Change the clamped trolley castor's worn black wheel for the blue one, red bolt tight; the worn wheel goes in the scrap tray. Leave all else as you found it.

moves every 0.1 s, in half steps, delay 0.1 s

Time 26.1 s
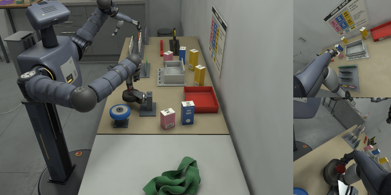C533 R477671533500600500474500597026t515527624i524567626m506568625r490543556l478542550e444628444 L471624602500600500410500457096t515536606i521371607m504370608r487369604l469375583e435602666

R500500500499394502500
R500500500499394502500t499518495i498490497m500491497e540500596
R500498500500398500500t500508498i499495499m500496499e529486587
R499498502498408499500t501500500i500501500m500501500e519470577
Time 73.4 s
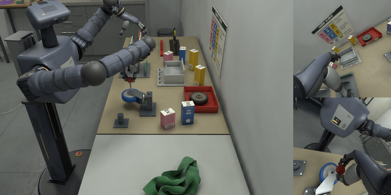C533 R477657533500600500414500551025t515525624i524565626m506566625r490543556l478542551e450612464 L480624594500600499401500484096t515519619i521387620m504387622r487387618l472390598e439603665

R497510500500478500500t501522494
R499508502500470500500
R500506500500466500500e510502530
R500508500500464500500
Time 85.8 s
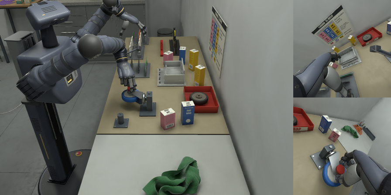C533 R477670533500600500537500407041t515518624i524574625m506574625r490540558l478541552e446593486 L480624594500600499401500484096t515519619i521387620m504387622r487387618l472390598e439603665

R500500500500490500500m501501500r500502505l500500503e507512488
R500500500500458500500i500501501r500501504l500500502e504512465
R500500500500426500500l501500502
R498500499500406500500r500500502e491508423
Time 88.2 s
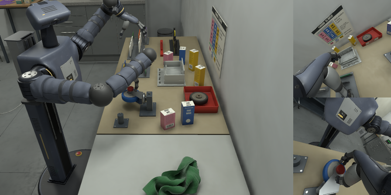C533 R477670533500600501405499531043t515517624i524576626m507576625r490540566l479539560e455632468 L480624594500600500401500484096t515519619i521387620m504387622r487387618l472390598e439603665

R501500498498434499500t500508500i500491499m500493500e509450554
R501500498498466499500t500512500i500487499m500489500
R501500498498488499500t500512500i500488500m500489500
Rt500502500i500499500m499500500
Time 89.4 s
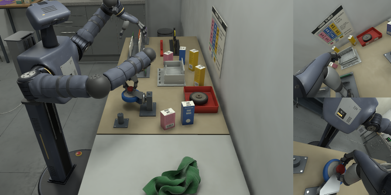C533 R477670533501600499419501559026t514527624i525567625m506568625r490540561l479539555e453625463 L480624594500600499401500484096t515519619i521387620m504387622r487387618l472390598e439603665

R500500500500608500500r500501497l500501498
R500500500500608500500e446458429
R500500500501602498500
R500500500501592498500r499501499l500501499e450428467
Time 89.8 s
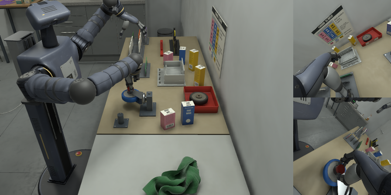C533 R477670533500600499498501600025t514527624i525566625m506568625r490541558l479540553e440616442 L480624594500600499401500484096t515519619i521387620m504387622r487387618l472390598e439603665

R502500501500586500500
R502500501500576500500e460398520
R502500501500566500500t503520494i497489497r500501499l500501499e463390542
R502500501500564500500
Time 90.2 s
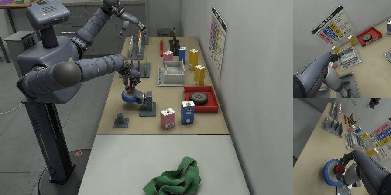C533 R477670533500600500548500588025t514527624i525566625m506567625r490541557l478541552e433601443 L480624594500600499401500484096t515519619i521387620m504387622r487387618l472390598e439603665

R501500498500562500500
R501500498500560500500e474428571
R501500498500560500500e494470541
R501500498500560500500e515504517
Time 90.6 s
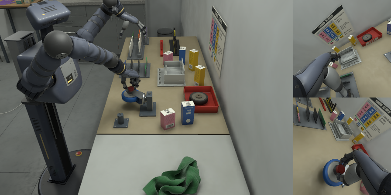C533 R477670533500600500582500558026t515527624i524567625m506567625r490542556l478542551e426580457 L480624594500600499401500484096t515519619i521387620m504387622r487387618l472390598e439603665

R501500498502572501500
R503500500500592500500e532504554
R503500500499606502500e547518561
R501500498500610500500
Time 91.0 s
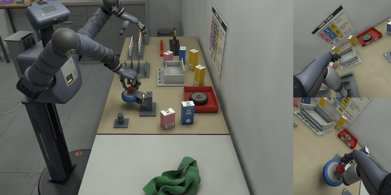C533 R477670533500600500600500500026t515526624i524567625m506567625r490542556l478542551e430580465 L480624594500600499401500484096t515519619i521387620m504387622r487387618l472390598e439603665

R501500498500608500500
R501500498499608502500t502520494m500492497r500501499e536524578
R500500500499602502500t501510498i499495499m500496499r500501500e556560545
R501500498500592503500t501500500i500501500m500501500r500499500e563582520
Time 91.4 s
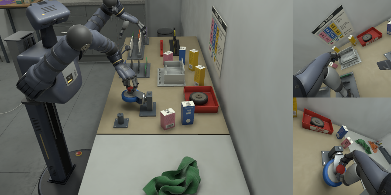C533 R477670533501600500568499427026t515526624i524566625m506567625r490542556l478542551e438583482 L480624594500600499401500484096t515519619i521387620m504387622r487387618l472390598e439603665

R500500497502564501500t501498500i500502500m500501500r500499500e544566508
R498500499500528500500t501498500i500503500m500503500
Rt501498500i500504500m500504500
Rt501494500i500507500m500507500r500499502l500499502
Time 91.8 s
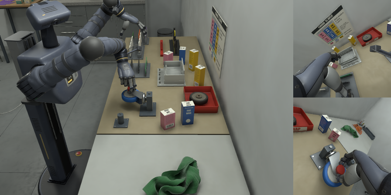C533 R477670533500600500536500407032t515522624i524569625m506570625r490542556l478542551e447595485 L480624594500600499401500484096t515519619i521387620m504387622r487387618l472390598e439603665

Ri500506500m500506500r500499506l500499503
Rt500496500i500505500r500499505l501498506
Rl500499504
R500500500500484500500r500500502l500500503e505510486
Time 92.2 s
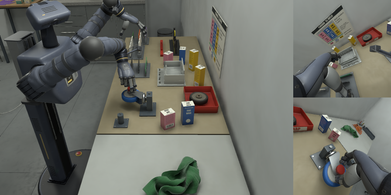C533 R477670533500600500536500407044t515517624i524576625m506576625r490540561l478540556e447595485 L480624594500600499401500484096t515519619i521387620m504387622r487387618l472390598e439603665

R500500500500450500500r500500502l500500502
R500502497500422500500r500500502
R498500499500404500500r500500502e489510422
R498498499502394501500r500500502l501500501
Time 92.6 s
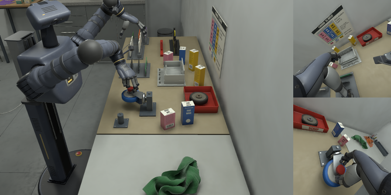C533 R477670533500600500579500439044t515517624i524576625m506576625r490540564l478540558e446597473 L480624594500600499401500484096t515519619i521387620m504387622r487387618l472390598e439603665

R498500499502392501500r500500502
R498500499500394500500r500500502e469524399
R500500500501394498500l500499501
R500500500503398500500e465538411
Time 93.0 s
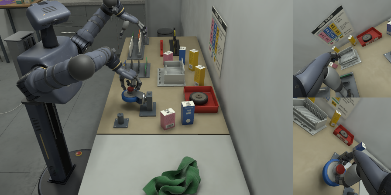C533 R477670533500600499600500506044t515517624i524576625m506576625r490540566l479540559e442601457 L480624594500600499401500484096t515519619i521387620m504387622r487387618l472390598e439603665

R500500500502406501500
R501500498500414500500
R501500498503420500500
R502500501502422501500
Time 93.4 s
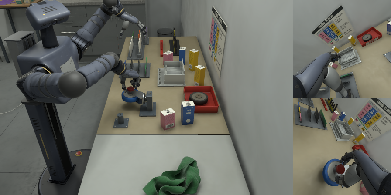C533 R477670533500600499572500569044t515517624i524576625m506576625r490540566l479539560e436609441 L480624594500600499401500484096t515519619i521387620m504387622r487387618l472390598e439603665

R502500501500422500500e516574489
R502500501500418500500e527608498
R501502498500412500500e534606518
R501502498500404500500
